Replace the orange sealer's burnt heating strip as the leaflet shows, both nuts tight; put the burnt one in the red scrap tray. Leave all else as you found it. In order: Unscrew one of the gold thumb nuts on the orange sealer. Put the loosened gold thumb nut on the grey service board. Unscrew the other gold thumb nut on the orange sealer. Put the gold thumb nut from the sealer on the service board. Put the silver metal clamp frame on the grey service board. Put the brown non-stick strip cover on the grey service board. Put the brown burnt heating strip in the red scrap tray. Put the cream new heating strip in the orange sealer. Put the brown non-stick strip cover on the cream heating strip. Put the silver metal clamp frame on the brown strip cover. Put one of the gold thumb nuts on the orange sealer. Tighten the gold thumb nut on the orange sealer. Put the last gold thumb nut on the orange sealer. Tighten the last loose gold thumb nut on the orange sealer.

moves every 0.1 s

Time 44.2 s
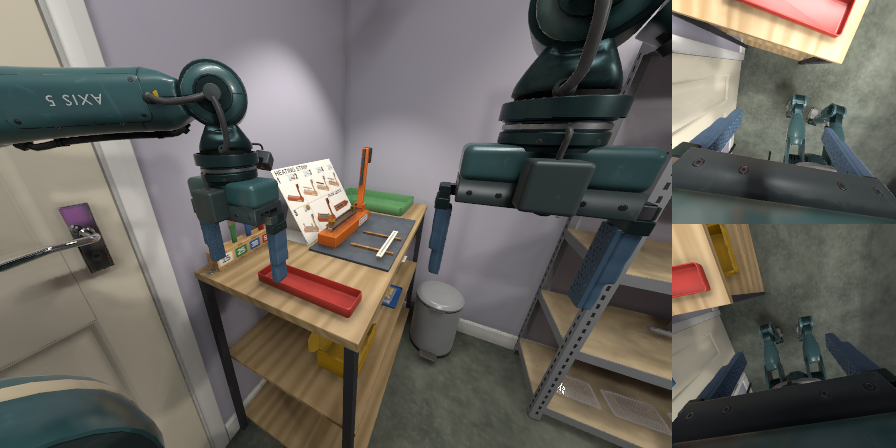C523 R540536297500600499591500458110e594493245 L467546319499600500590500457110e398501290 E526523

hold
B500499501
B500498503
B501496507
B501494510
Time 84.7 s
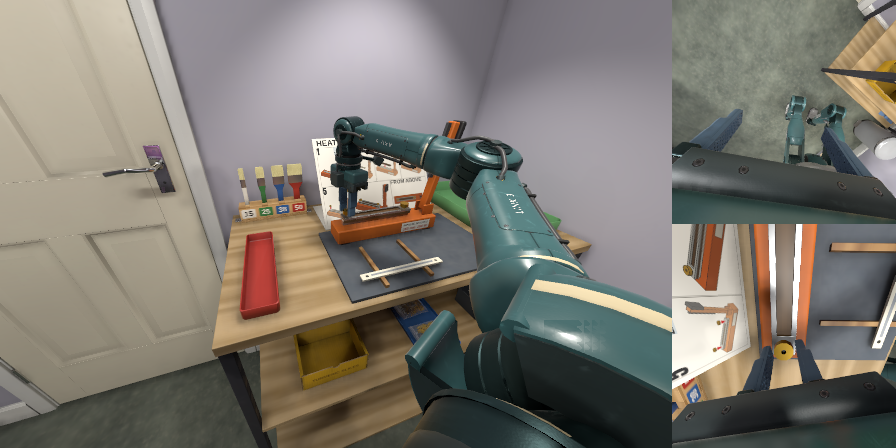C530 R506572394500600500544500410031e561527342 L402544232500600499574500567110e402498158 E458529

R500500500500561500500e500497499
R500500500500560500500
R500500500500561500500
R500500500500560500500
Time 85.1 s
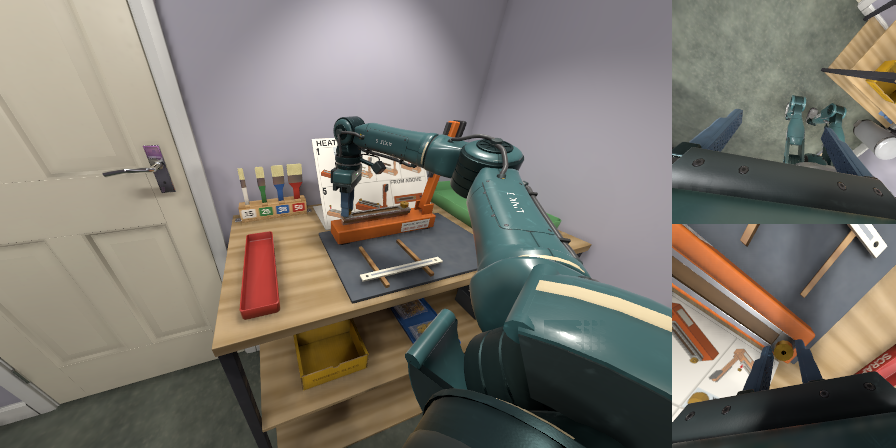C530 R506572394500600500457500410031e561526342 L402544232500600499574500567110e402498158 E458529

R500500500500560500500e499495499
R500500500500556500469
R500500500500534500500
R500500500500513500500
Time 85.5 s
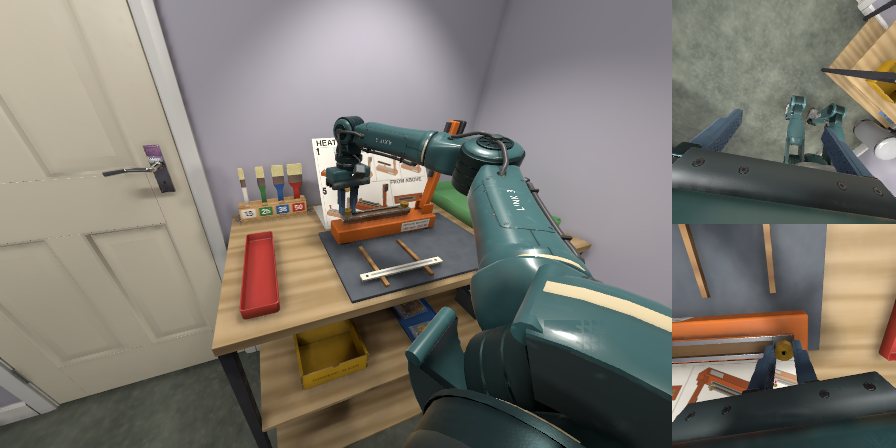C530 R506572394500600500411500454024e560525342 L402543232500600499574500567110e402498158 E458529

hold
R500500500500495500500
R500500500500474500500
R500499500500453500500
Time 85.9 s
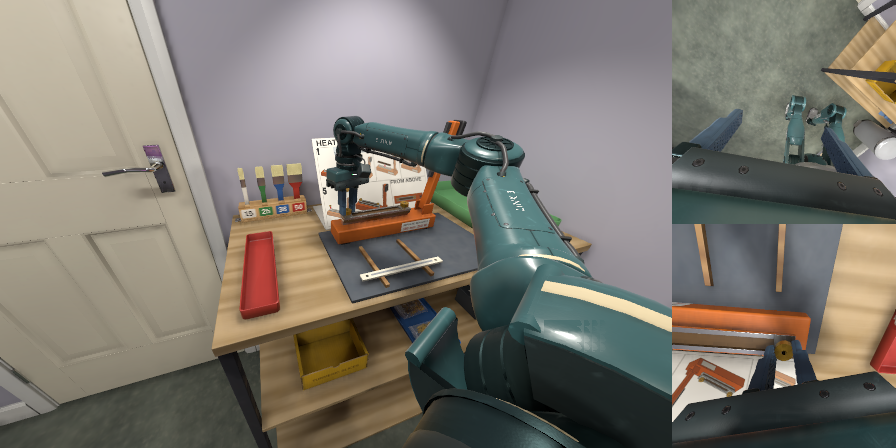C530 R506572394500600500425500434023e560525342 L402543232500600499574500567110e402498158 E458529

R500499500500443500500
R500499500500440500500
R500499500500440500500e500500500
R500499500500440500500
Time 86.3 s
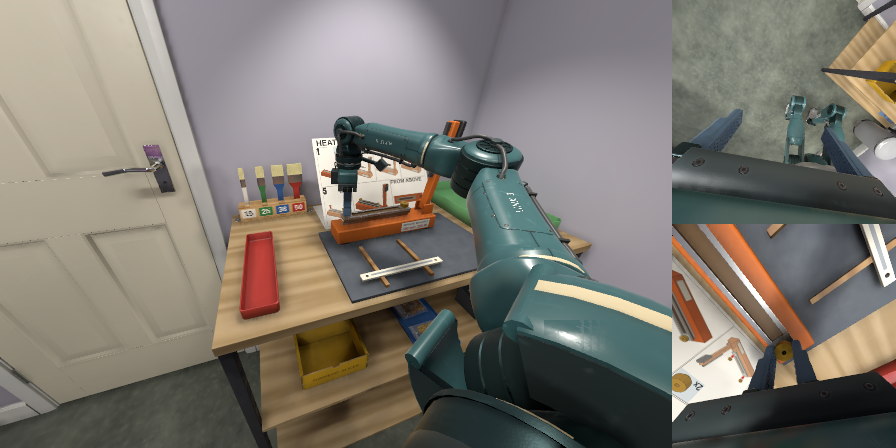C530 R506572394500600500504500400023e560526342 L402543232500600499574501567110e403498158 E458529

R500498500500439500500
R500498500500439500500
R500498500500439500500e499498500
R500498500500440500500
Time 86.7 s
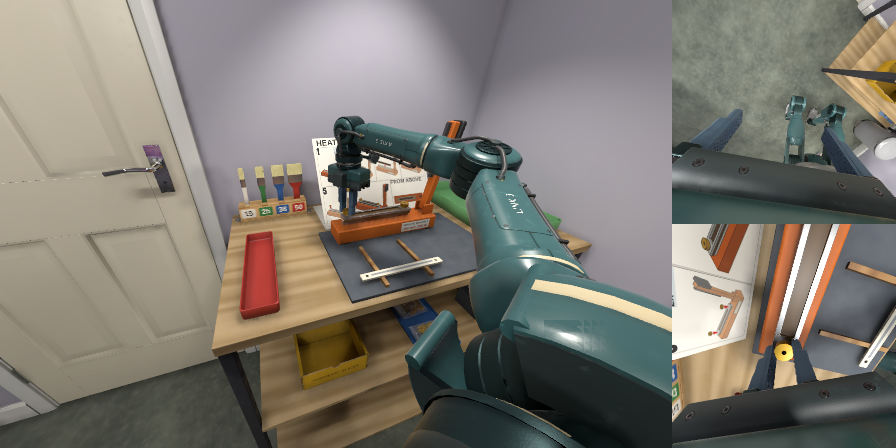C530 R506572394500600500581500442023e560527342 L402543232500600499574501567110e403498158 E458529

R500497500500439500500
R501500500500441500500
R500500500500440500500
R500500499500444500500
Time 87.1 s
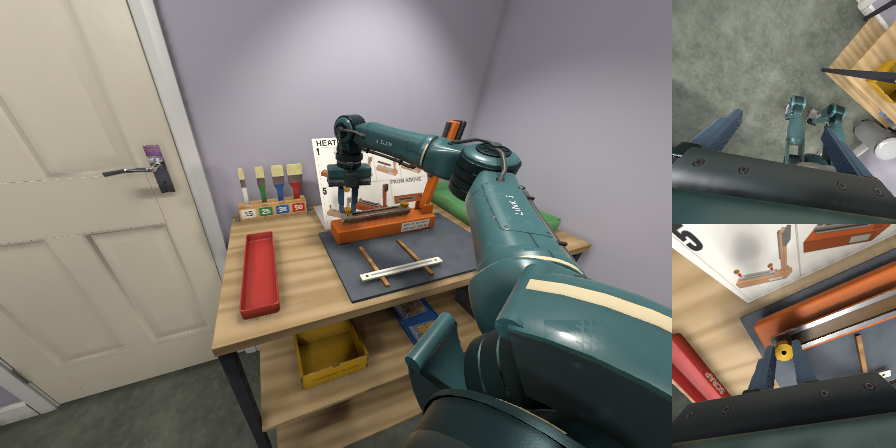C530 R506571394500600500597500526023e560528342 L402544232500600499574500567110e402498158 E458529

R500500500500464500500
R500500500500487500500
hold
hold
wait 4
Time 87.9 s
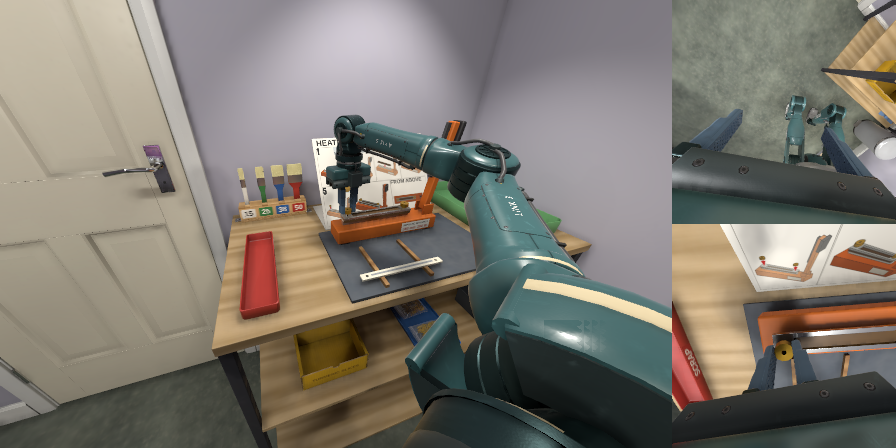C530 R506571394500600500589500546023e560528343 L402544232500600499574500567110e402498158 E458529

hold
R500493500
R500487498500503500500e499491498
R498488487500516500500
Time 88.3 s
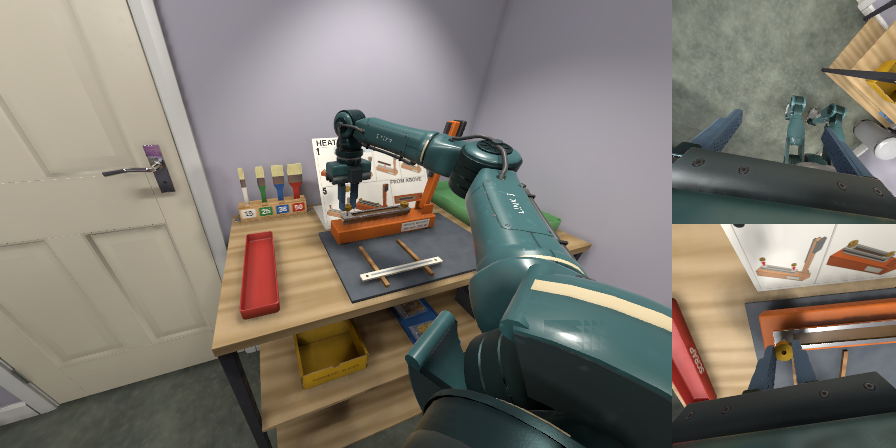C530 R506568393500600500591500541023e560527342 L402543232500600499574500567110e403498158 E458529

R496493475500530500500
R495499466500541500500
R495502461500549500500
R495506460499552500500
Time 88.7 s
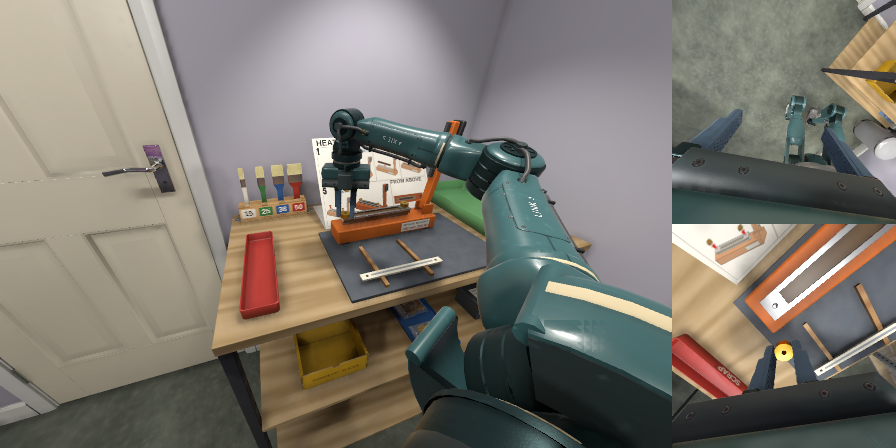C530 R504568378500600501598500479023e567527340 L402543232500600499574500567110e403498158 E458529

R495509461499551501500
R496519470499545501500e513504495
R497530481499539500500
R499535491499530500500
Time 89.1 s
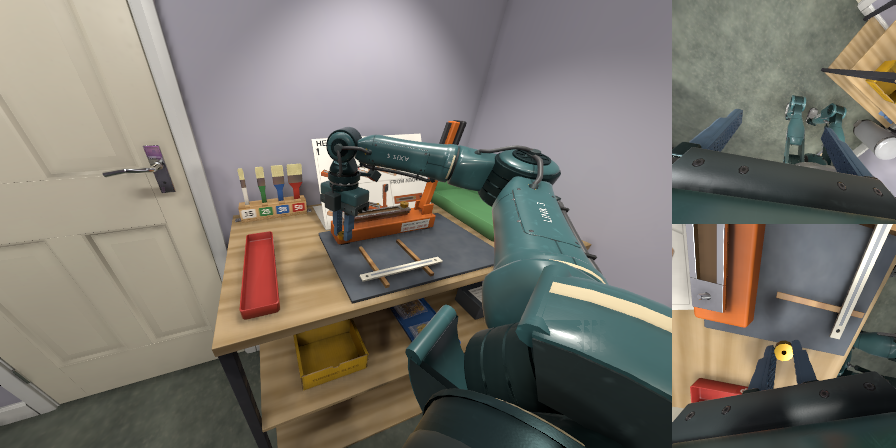C530 R503578367500600500566500425023e572530338 L402543232500600499574500567110e402498158 E458529

R500537497500524500500
R500532499500518500500
R500525500500512500500
R500517500500507501500
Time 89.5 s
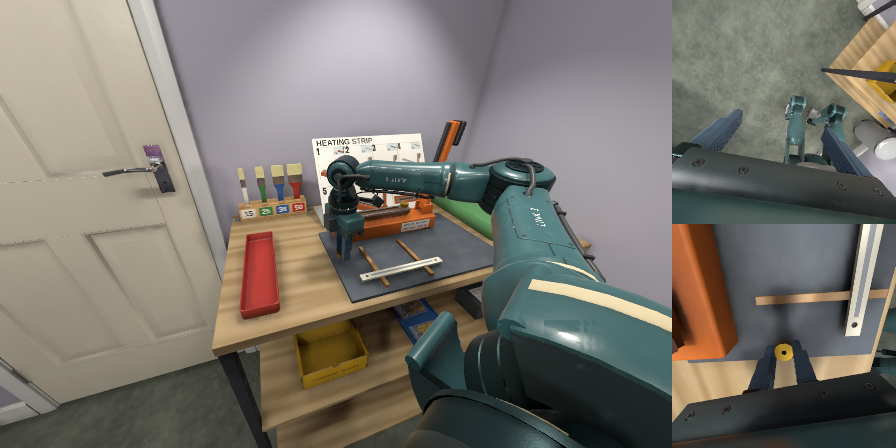C530 R503590367500600500547500412023e573533338 L402544232500600499574500567110e403498158 E458529

R500511500500503501513
hold
R500501500
hold
hold
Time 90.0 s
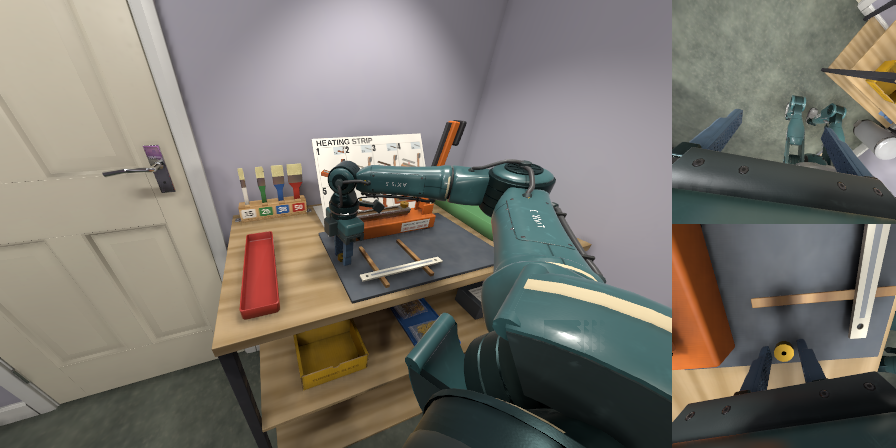C530 R503592367500600500545500411036e574534338 L402544232500600499574500567110e402498158 E458529

hold
R500490500
R500479500
R500466500
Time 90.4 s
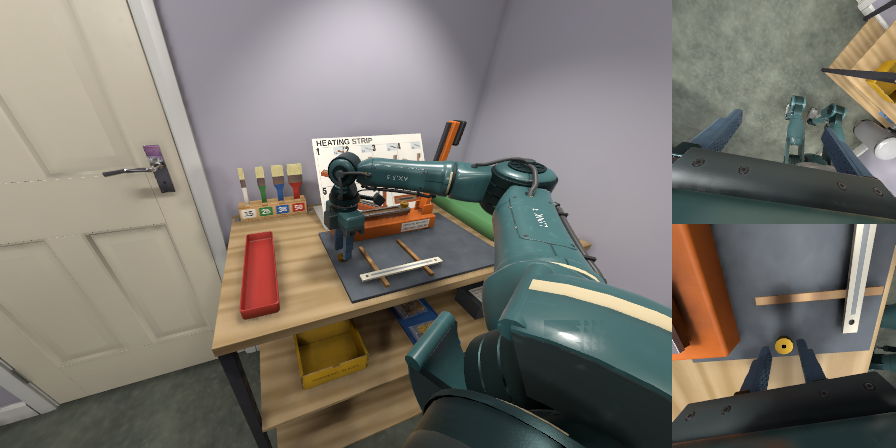C530 R503586367499600500545500411036e574534338 L402544232500600499574500567110e402498158 E458529

R500457501500501499500e497486499
R503451503500504499500e497483498
R509453508500511500500
R521467518500526500500
